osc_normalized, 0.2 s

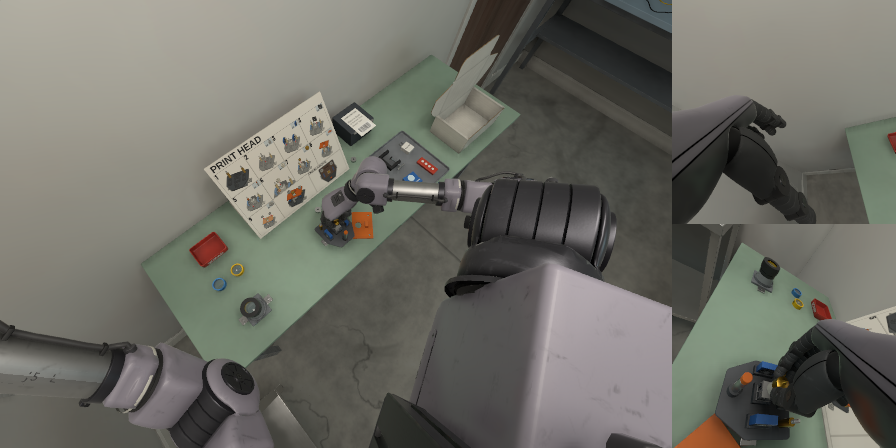R 315 -364 946, -2 0 -100, 71 71 -1, 10, tips 15 34 124, 22 59 125, 5 60 125, -12 41 58, -27 39 53. L 606 140 1349, 0 0 -100, -100 0 0, 96, tips 15 12 123, 26 -105 124, 5 -106 125, -16 -106 122, -40 -102 103. Base. Head -66 68. Camera 183 -52 1764, 15 -34 -93, -92 -40 0

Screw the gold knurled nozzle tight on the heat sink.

[0.004, 0.005, 0.000, -0.006, -0.006, -0.642, 1.00, 0.000, 0.000, 0.000, 0.000, 0.000, 0.000, 0.000, 0.000, 0.000, 0.000, 0.000, 0.000, -0.001, 0.002, -0.008, 0.000, 0.000, 0.000, 0.000, 0.000, 0.000, -1.00, 0.000, 0.000, 0.000, 0.000, 0.000, 0.000, 0.000, 0.000, 0.000, 0.000, 0.000, 0.000, 0.000, 0.000, 0.000, 0.000, 0.000, 0.000, 0.000, 0.000]
